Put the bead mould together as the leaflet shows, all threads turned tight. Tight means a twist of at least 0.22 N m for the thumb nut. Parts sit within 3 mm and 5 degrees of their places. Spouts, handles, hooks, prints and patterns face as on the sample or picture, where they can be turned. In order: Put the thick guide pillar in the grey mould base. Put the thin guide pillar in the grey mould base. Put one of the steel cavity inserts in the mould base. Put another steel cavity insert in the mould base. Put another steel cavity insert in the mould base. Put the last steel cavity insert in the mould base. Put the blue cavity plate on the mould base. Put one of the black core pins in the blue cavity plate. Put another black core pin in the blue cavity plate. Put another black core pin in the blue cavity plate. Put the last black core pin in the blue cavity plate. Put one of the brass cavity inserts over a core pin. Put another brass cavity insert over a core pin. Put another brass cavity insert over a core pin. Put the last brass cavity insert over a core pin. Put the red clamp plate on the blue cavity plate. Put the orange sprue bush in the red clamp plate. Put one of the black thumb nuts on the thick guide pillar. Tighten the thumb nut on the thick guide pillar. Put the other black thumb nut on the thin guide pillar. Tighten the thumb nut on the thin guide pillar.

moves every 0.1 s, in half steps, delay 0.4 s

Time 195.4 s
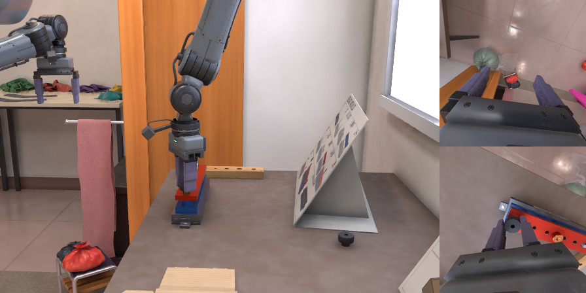C515 R480595519500600500458500591033e512458504 L379557603500600500400500495094e326532537

R499500502502396501500
R498500499500394500500
R500500500501394498500
R500500500501396498500
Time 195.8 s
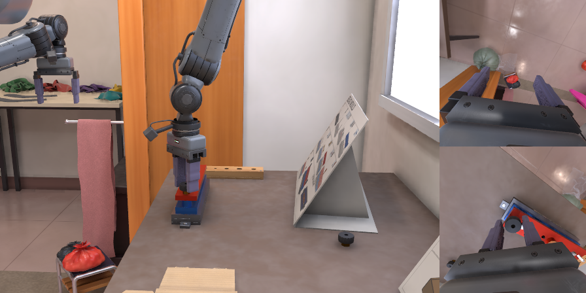C515 R480595519499600500430500572041e512458503 L379557603500600500400500495094e326532537

R500500500500396500500
R500500500500396500500
R500500500500396500500
R500500500502394501500
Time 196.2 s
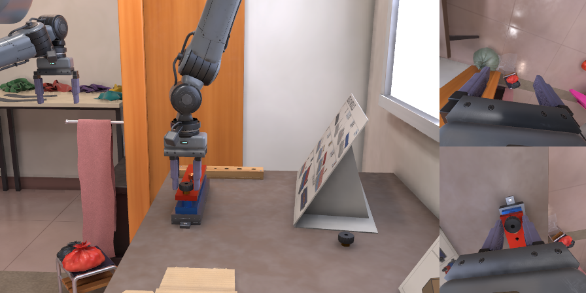C515 R480595519500600500401500489041e512458503 L379557603500600500400500495094e326531537

R500500500502394501500
R500500500501396498500
R500500500501396498500
R500500500500396500500
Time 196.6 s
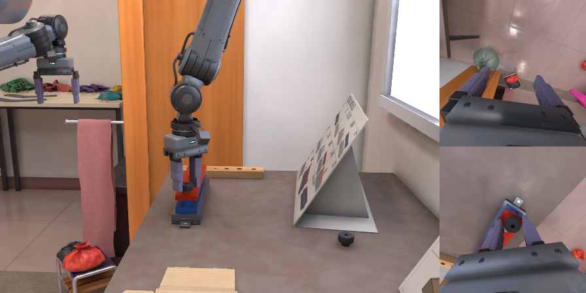C515 R480595519499600500439500421041e512458504 L379557603500600500400500495094e326531537

R500500500500396500500
R500500500500396500500
R500500500502396501500
R500500500503394499500
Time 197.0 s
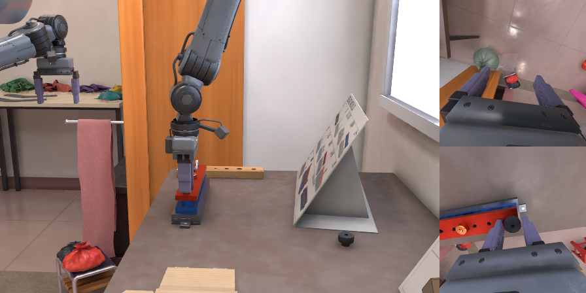C515 R480595519499600500514500401041e512457504 L379557603500600500400500495094e326531537

R500500500501394498500e501502496
R500500500500396500500
R499500502500396500500
R501500498500396500500
